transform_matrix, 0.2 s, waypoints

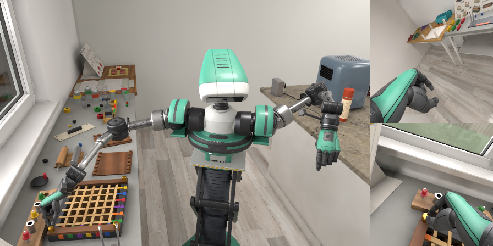R 561 -615 81, 36 9 -93, 26 -96 1, 0, tips 16 40 124, 17 54 126, 6 44 68, -10 41 60, -22 40 55. L 315 400 326, 0 0 -100, -99 16 0, 10, tips 15 -29 124, 15 -64 125, 7 -44 74, -10 -40 66, -22 -39 60. Base. Camera 1313 91 962, -88 -18 -44, -20 98 -1
right matrix: 0.894 0.264 0.362 0.561 0.249 -0.964 0.088 -0.615 0.372 0.011 -0.928 0.081; gripper: 0.000; thumb: 0.016 0.040 0.124; index: 0.017 0.054 0.126; middle: 0.006 0.044 0.068; ring: -0.010 0.041 0.060; little: -0.022 0.040 0.055
left matrix: -0.156 -0.988 0.002 0.315 -0.988 0.156 0.002 0.400 -0.002 -0.002 -1.000 0.326; gripper: 0.010; thumb: 0.015 -0.029 0.124; index: 0.015 -0.064 0.125; middle: 0.007 -0.044 0.074; ring: -0.010 -0.040 0.066; little: -0.022 -0.039 0.060
base: 0.000 0.000 0.000

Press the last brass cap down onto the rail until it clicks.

right matrix: 0.902 0.269 0.338 0.562 0.251 -0.963 0.099 -0.611 0.352 -0.005 -0.936 0.056; thumb: 0.016 0.046 0.122; index: 0.018 0.042 0.123; middle: 0.006 0.044 0.067; ring: -0.010 0.040 0.061; little: -0.021 0.041 0.055
left matrix: -0.156 -0.988 -0.001 0.318 -0.988 0.156 0.004 0.397 -0.004 0.002 -1.000 0.326; thumb: 0.015 -0.029 0.125; index: 0.015 -0.065 0.125; middle: 0.006 -0.044 0.073; ring: -0.010 -0.040 0.065
base: 0.000 0.000 0.001
